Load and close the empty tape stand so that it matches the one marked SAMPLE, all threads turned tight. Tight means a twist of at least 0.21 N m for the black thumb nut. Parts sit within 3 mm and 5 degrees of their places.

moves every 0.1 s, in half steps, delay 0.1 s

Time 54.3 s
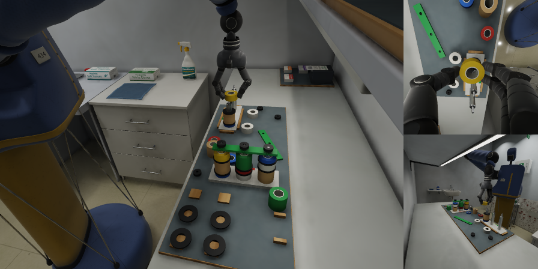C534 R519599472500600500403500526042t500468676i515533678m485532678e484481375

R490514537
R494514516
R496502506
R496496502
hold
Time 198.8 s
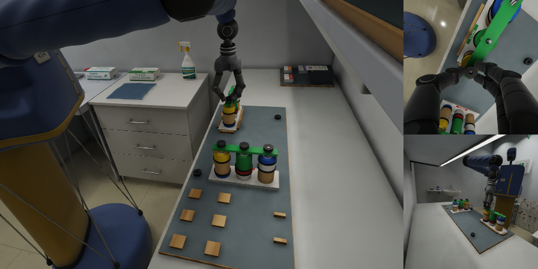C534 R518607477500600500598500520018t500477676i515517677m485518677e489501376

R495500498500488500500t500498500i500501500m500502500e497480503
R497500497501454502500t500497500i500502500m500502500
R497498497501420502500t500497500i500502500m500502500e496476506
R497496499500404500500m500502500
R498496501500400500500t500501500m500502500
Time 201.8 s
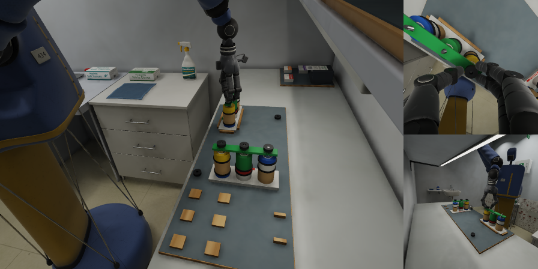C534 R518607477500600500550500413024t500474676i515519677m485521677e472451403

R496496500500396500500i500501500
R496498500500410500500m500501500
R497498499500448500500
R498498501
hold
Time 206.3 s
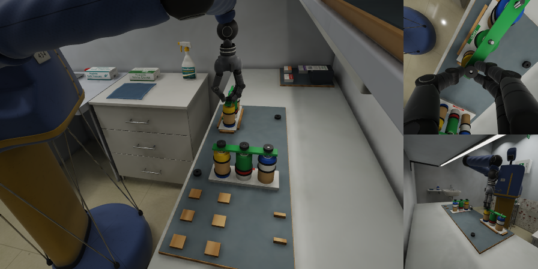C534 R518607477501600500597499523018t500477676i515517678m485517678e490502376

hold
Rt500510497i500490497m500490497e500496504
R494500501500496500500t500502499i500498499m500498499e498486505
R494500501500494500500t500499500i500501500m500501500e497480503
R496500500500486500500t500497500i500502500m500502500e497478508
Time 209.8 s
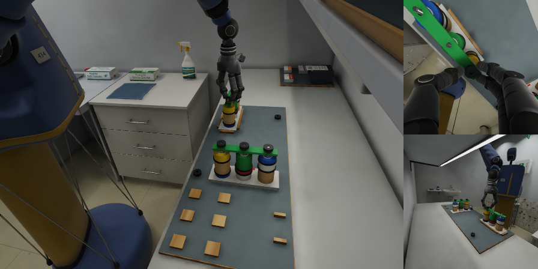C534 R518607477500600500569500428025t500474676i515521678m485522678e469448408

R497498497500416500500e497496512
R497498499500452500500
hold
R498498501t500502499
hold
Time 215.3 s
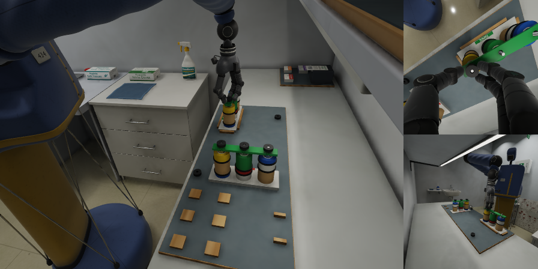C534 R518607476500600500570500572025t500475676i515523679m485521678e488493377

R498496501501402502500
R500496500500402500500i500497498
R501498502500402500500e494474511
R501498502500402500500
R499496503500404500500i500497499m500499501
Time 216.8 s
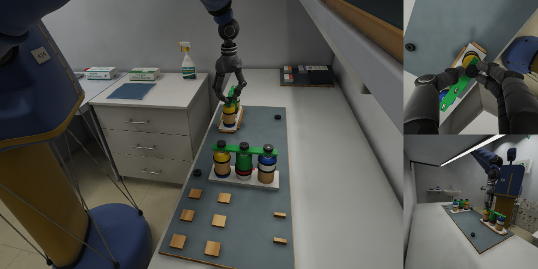C534 R519607477500600500411500454023t500476676i515521678m485522678e481468390

R497496503500398500500e484466529
R497496503500396500500
R496496502500396500500
R496496502501396502500e483468531
R496496502501396502500
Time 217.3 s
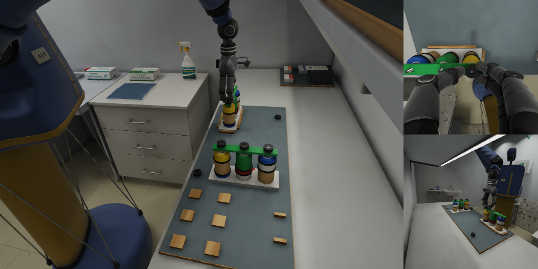C534 R518607477500600499478500403022t500476676i515520678m485522678e477460396

R496496502500394500500i500501500
R496498500500392500500t500501499e479468537
R496498500500392500500
R496498500500396500500i500501500m500498500
R497500499501402502500t500502499m500499500
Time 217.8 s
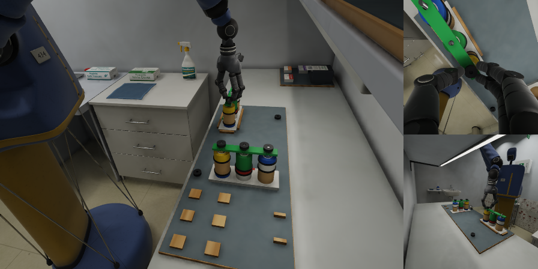C534 R518608477500600500576499435023t500476675i515521678m485521677e469448408

R497500497501418502500m500500501e492494517
R497498499500452500500m500501500
hold
Rt500502500
Rt500503500
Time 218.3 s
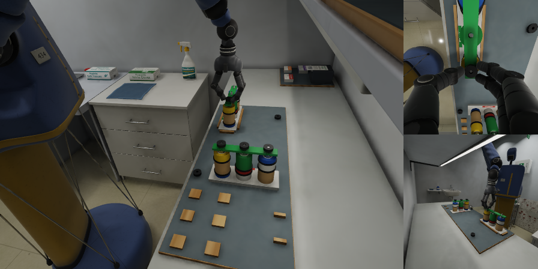C534 R517608477500600500595500469023t500475675i515521678m485521678e468446410

Rt500498501i500496500m500496500e510512493
Rt500497501
R498500501500502500500e514518487
Ri500501500m500496500
R496498502500504500500t500501500i500499500m500499500
R497496503500506500500t500508498i500495499m500496499
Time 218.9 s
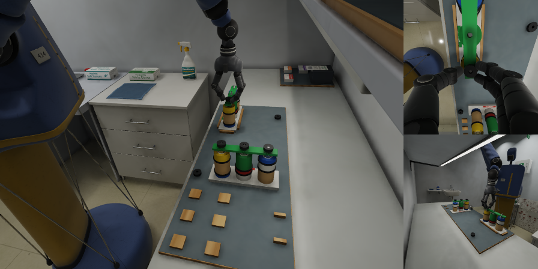C534 R518608477500600500595500468023t500473676i515519678m485518678e469448408

R497496503500518500500t500510497i500493498m500495498
R497498503500556500500t500507498
R497498503499590498500t500508497i500492497m500492497
R499498503499606498500t500509497i500491497m500491497
R500498504500608500500t500512496i500489496m500489496e525542467
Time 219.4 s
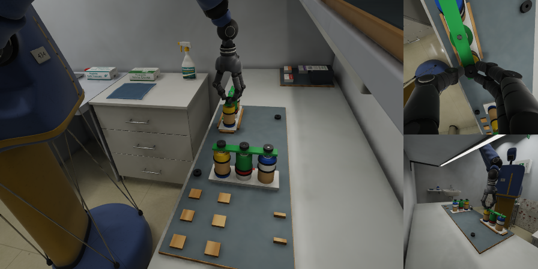C534 R518608477500600500576500434020t500476676i515518678m485518678e472452403

R500498504500606500500t500514495i500488496m500488496
R500496504499604498500i500488495m500488495
R502498504499604498500
R502498504499604498500e522542475
R502498504499604498500
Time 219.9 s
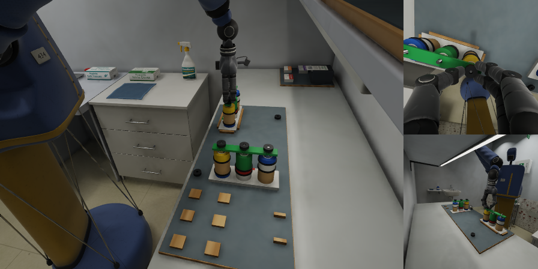C534 R518608477500600500478500402018t500477676i515518677m485517678e479464393

R503498503499604498500
R503498501500602500500e517542479
R503498501500602500500
R503496501499604498500
R502496499499604498500e513540481
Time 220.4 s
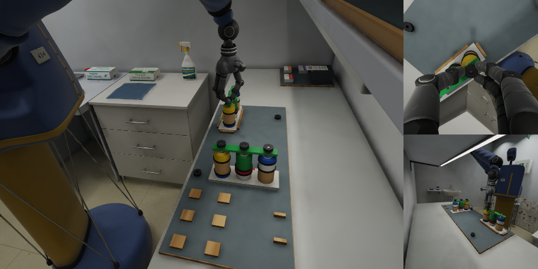C534 R518608477499600500412499453018t500477676i515518678m485518678e482472387

R502498499499602498500
R501498497499602498500
R499498498499602498500e512538482
R499498498499600498500
R499498498497598499500
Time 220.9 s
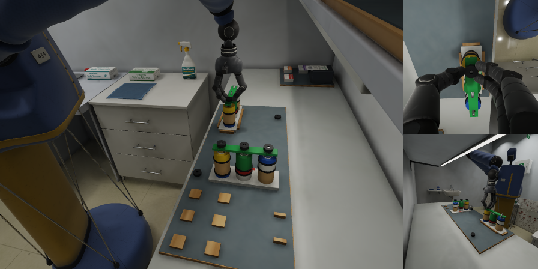C534 R518608477500600500415500553018t500477676i515518678m485518678e486483381

R498498496497598499500e509534490
R497498497499600498500
R497498497499600498500e507532490
R497498497498598501500
R495498498498598501500e507530495
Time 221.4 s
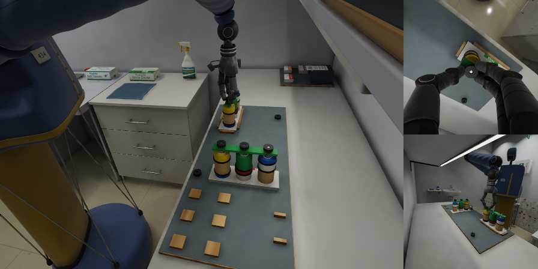C534 R518608477500600500490500599018t500477676i515518678m485518677e488492378

R495498498497598499500
R495498498497600499500
R493498499499600498500e505530498
R493498499500598500500
R494498501498598501500
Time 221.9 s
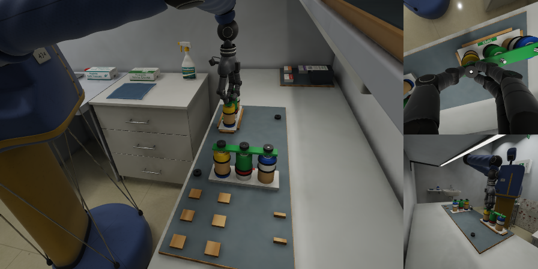C534 R518608477501600500573499568018t500478676i515519677m485518677e489499375

R494498501498594501500e504526500
R495498502497562499500
R494498501498524501500
hold
hold
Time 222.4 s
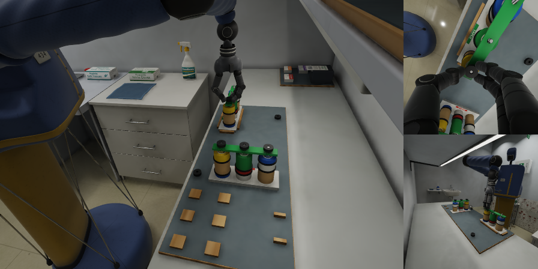C534 R518608477500600500598500520018t500478676i515519677m485518677e490502375

Rt500510496i500489496m500489496e500496504
R496498502500498500500t500504499i500496499m500496499e498484505
R496498502500496500500t500499500i500501500m500501500e498480510
R496498502498486501500t500498500i500502500m500502500e497478508
R496496500498454501500t500498500i500503500m500502500
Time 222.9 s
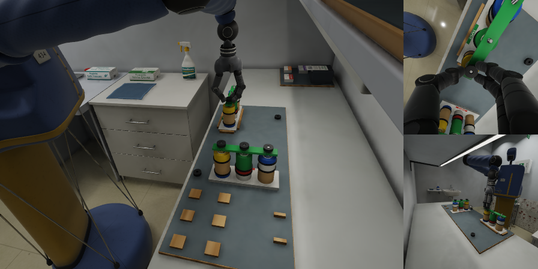C534 R518608477500600501598500521020t500476676i515519678m485519678e489499376

R498494501500422500500e496474511
R500494500500408500500m500501500
R500494500500404500500t500501500
R500496500501402502500e495476509
R500496500501402502500i500499500
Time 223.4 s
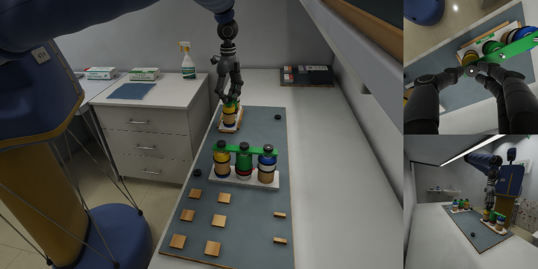C534 R518607476500600500564500577025t500475676i515523678m485521678e488491378

R501496502500400500500e494472511
R499498503500398500500
R499496503500400500500e493472514
R501496502500406500500i500498499
R498496501501412502500
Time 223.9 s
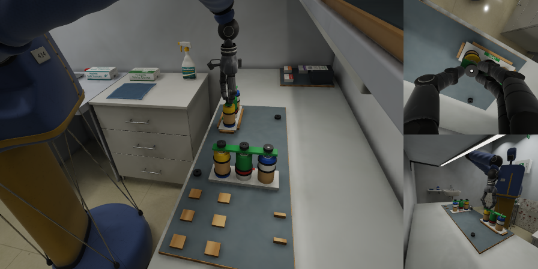C534 R519607477500600500468500595024t500476676i515523678m485521678e485481382

R498498501501412502500
R499498503500406500500
R499498503500402500500
R500496504500398500500
R499496503500398500500
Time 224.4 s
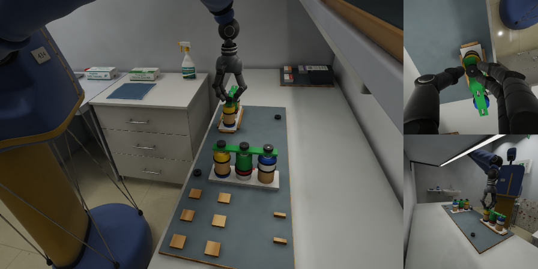C534 R519607477500600500407500536024t500476676i515523678m485522678e483475385

R499496503500400500500m500499499e489468520
R499496503501400502500i500497499
R497496503500398500500e487468525
R498496501502396499500
R496496502500394500500e483466527
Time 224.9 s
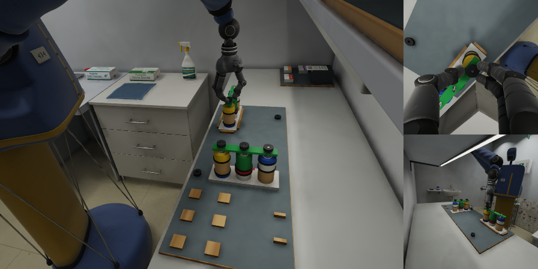C534 R519607478500600500416500445024t500476676i515522677m485522677e480465391

R498496501500394500500i500497500
R497496503500394500500i500499501e482464534
R497496503501394502500i500500501
R496496502501394502500i500501500
R496498502500394500500m500498500e481472537
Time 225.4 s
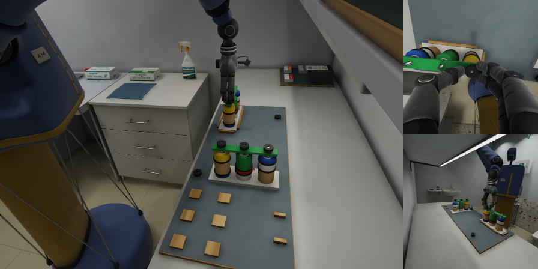C534 R518607478500600500500500400023t500476676i515521678m485522677e475455400

R498500501500396500500
R496500500500394500500e479472542
R497500499500410500500
R498498501500452500500t500501499
hold
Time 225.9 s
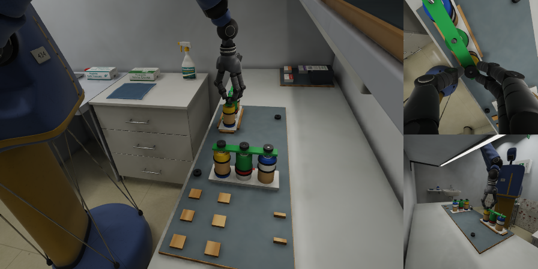C534 R518608477500600499574499433024t500475676i515521677m485521677e470448408

Rt500502499
R498498501500500500500
Rm500501500
R496496502t500503499
Rt500499501i500496501m500496501
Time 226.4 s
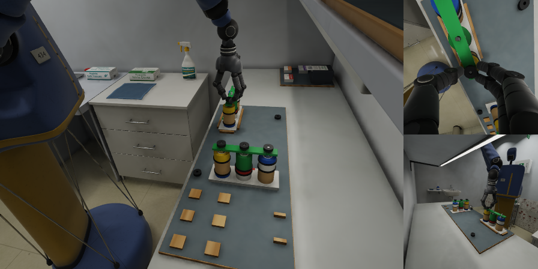C534 R518608477500600499578500438024t500475676i515521677m485521677e469448409

Rt500498501m500496501e509514492
R498498501500502500500i500496500m500496500
Ri500494499m500501499e514520483
R496498502500502500500i500494500e517524479
R496498502500506500500t500502499i500498499m500497499e517524479
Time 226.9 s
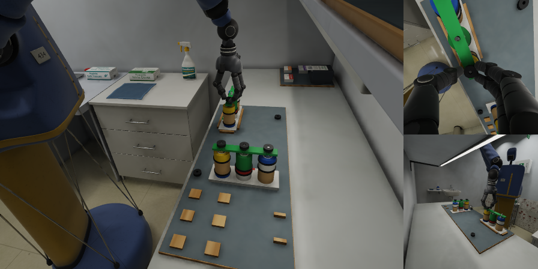C534 R518608477500600500578500437023t500473677i515517678m485520678e471450406

R497500503500522500500t500510497i500494497m500491498e525538467
R495500504500560500500t500517494i500488495m500485496e536558452
R497500503500592500500t500520492i500484493m500482493
R499498503500606500500m500482493
R500498504499608498500i500484493
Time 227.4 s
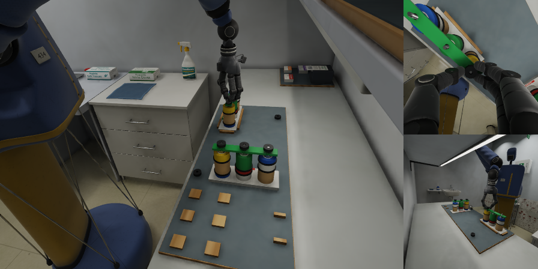C534 R518608477500600500529500404018t500476676i515516677m485518678e478462394

R500498504499606498500i500484494
R500498504499604498500m500482493e519544479
R500498504500602500500t500518493
R502498504500602500500e516540482
R502498504499602498500
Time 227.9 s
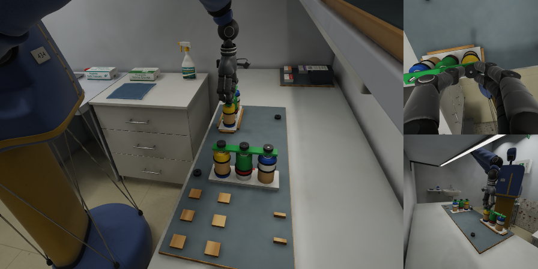C534 R518608477500600500446500416018t500477675i515516678m485518678e482470388

R502498504499602498500
R502498504499604498500e513542481
R503500503499604498500
R503498501499602498500e511538484
R503498501499602498500
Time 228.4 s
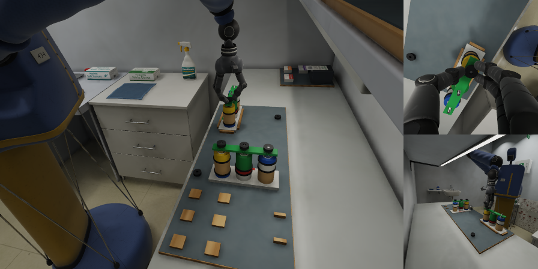C534 R518608477499600500400499495018t500477675i515516678m485518678e485480383

R503498501499602498500e510536487
R500498500499602498500
R500500500498600496500
R500500500498598496500e507532490
R499498498499598498500
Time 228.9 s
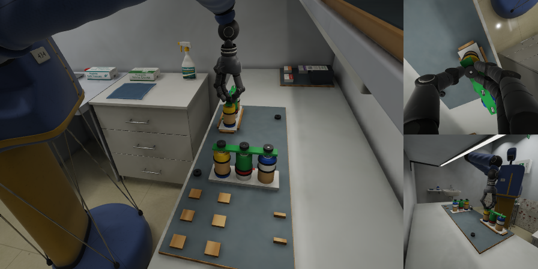C534 R518608477500600500443500582018t500477675i515516678m485518678e488490378

R499498498497600499500e507530495
R497500499497600499500
R497498499497594499500e504518498
R497498499499578498500e498488505
R496498500499564498500e493464514
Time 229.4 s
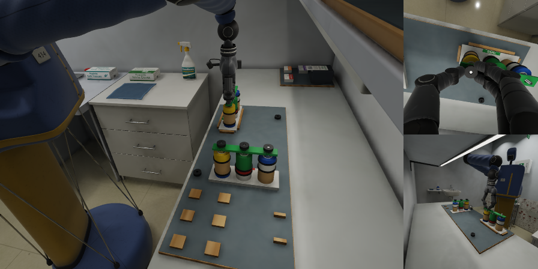C534 R518608477500600500524500597018t500477676i515516678m485518678e488494377

R496498500497558499500e492458517
R494498501498550501500e495476513
R496498500500530500500
hold
Rm500481492
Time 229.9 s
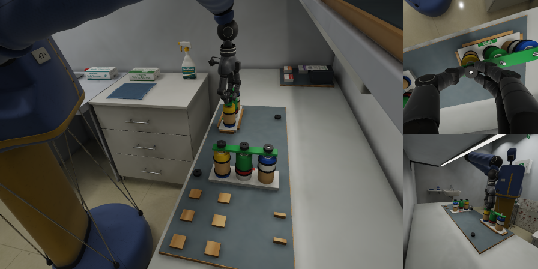C534 R518608477501600501555499583018t500477676i515516678m485518678e487488378

hold
R494498501498506501500
R494498501498526501500e502506505
R496498500498544501500e500492509
R496498500498552501500e498488510
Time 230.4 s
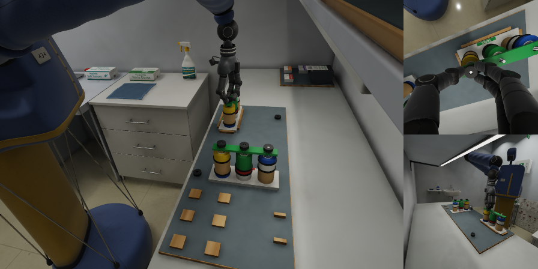C534 R518608477500600500569500573018t500477676i515516678m485518678e487487379

R494498501498556501500
R494498501497556499500e503514503
R494498501500550500500
R492498501500528500500
R494498501498510501500
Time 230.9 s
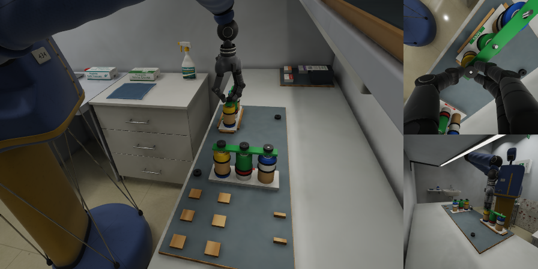C534 R518608477500600501593499537018t500477676i515516678m485518678e487489378

hold
hold
R494498501500498500500t500511496i500490496m500487495
R495498498t500503499i500497499m500497499
R495498498498496501500t500499500i500501500m500501500
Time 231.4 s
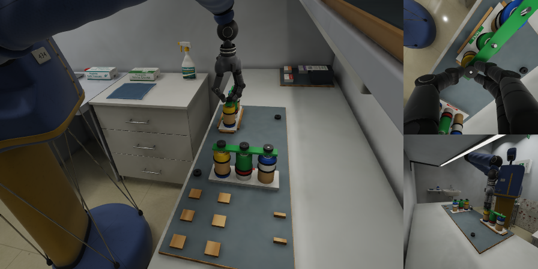C534 R518608477501600501593499537019t500477676i515517678m485519678e487489378

R496498500498488501500t500497500i500502500m500502500
R497496499498456501500t500497500i500502500m500502500e498486510
R497494499500422500500
R498492501500404500500t500501500e492468512
R500494500501400502500t500503500i500498499e492468517
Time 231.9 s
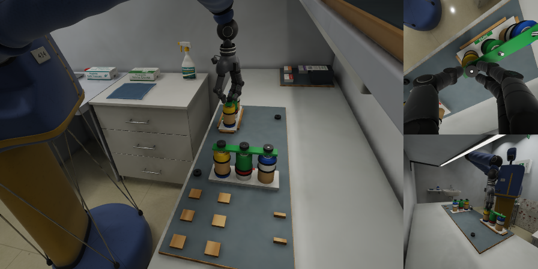C534 R518607476500600500564500577026t500474676i515521679m485522678e486484380

R500496500500398500500
R500500500500398500500e492472517
R501502502500398500500i500498499
R501500502500398500500i500498499e491472524
R501500502500422500500
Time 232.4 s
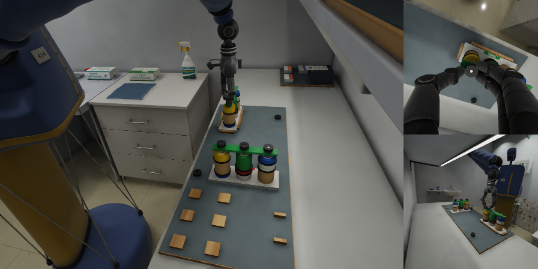C534 R518608476500600500474500597023t500476676i515521678m485522678e483475385

R501498502500462500500i500497499
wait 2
Rt500502501i500499500m500496500
Rt500503501m500495500
R498498501500502500500t500500501i500499500m500495500
R498498501500504500500t500503499i500496499m500497499
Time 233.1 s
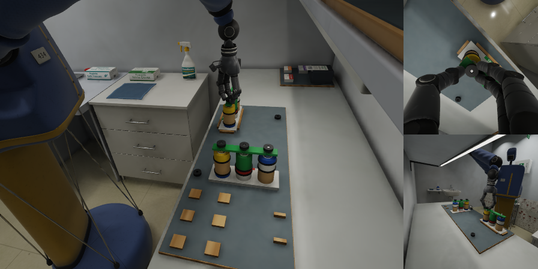C534 R519608476500600500459500591021t500477677i515522678m485520679e483473385

R498498501500504500500t500511495i500490496m500492496
R496500502500512500500t500519492i500484494m500486494
R496498500500540500500t500520492i500483494m500485494
R496496500499568498500t500519492e509526492
R496498500497584499500
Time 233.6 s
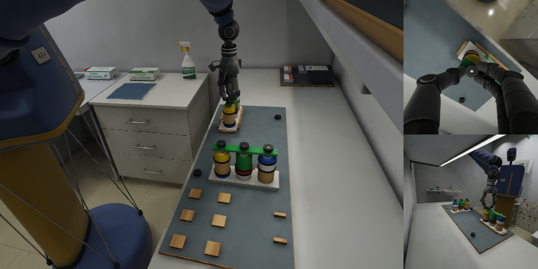C534 R519608476500600500479500598017t500479676i515520678m485518677e484476383

R495498502498584501500i500483494e510532493
R495498502500574500500
R495498502499562498500
R495498504499556498500e507522497
R493498505500552500500
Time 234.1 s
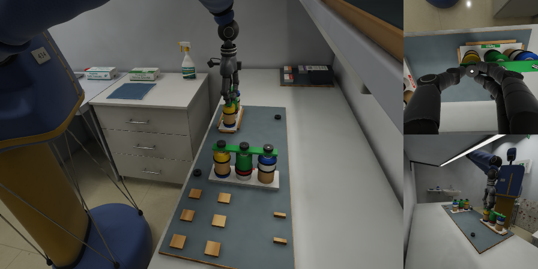C534 R518608476500600500546500589017t500479676i515520677m485518677e486483381

R495498504500532500500
R495498504
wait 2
R497498503t500510497i500492498m500493498
Rt500501500i500499500m500499500
R496498502498496501500t500499500i500501500m500501500
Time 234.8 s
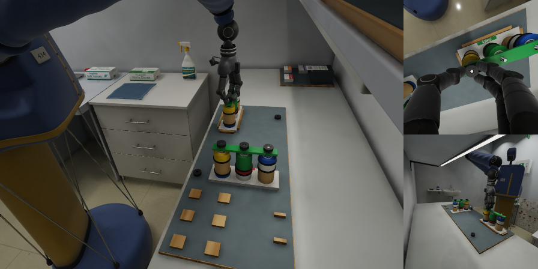C534 R518608476500600500562500578018t500479676i515520678m485518678e486484380

R496498502498486501500t500498500i500503500m500503500
R499496503500454500500t500498499e496486511
R498492501500420500500i500502500
R498492501500402500500i500502500m500501500e491468515
R501496502500400500500i500501500e491468519
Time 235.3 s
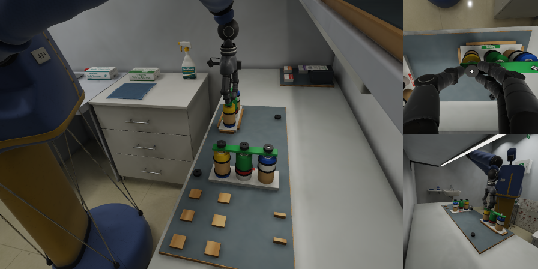C534 R518607476500600500525500597024t500475676i515523678m485521678e485481382

R501500502500400500500
R501500502501398502500m500501499e491474519
R501500502501402502500t500499501m500502500
R499498503500436500500m500502500
R496498502500476500500
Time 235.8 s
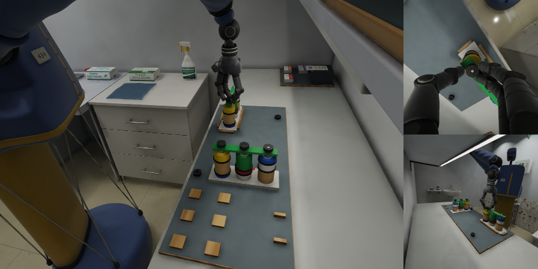C534 R519608476500600500440500580026t500475676i515524678m485523677e482472386

hold
Rm500501500
Rt500503500i500497500m500498500
Rt500505500i500495500m500496500
Rt500505500
R499498503499502498500t500505500i500501500m500496500
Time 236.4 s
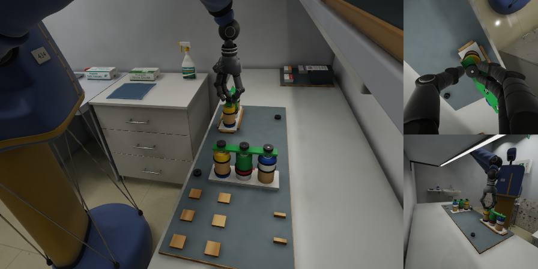C534 R519608476500600500436500577023t500477677i515523678m485522678e482471387

Rt500504499i500497499m500499500
R498498501500504500500t500511495i500490496m500493497
R498498501500510500500t500518492i500483494m500487495
R496498502500536500500t500520491i500482494m500485494e505512496
R496498502500564500500m500485495
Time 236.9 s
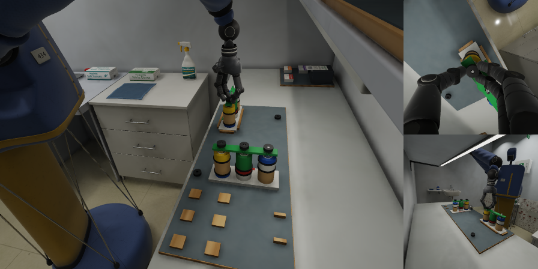C534 R519608476500600500440500580019t500480676i515522678m485520677e482472387

R496498502499578498500
R496498502499580498500e511532486
R496498502499582498500
R497498503500582500500
R497498503500572500500e508528492
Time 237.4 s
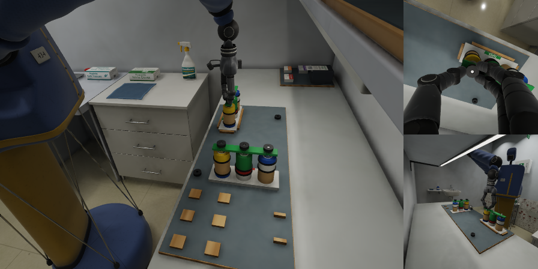C534 R518608476500600500510500600018t500480676i515520678m485520677e485480382

R497498503499562498500
R497498503499558498500
R497498503500556500500
R497498503500538500500
hold
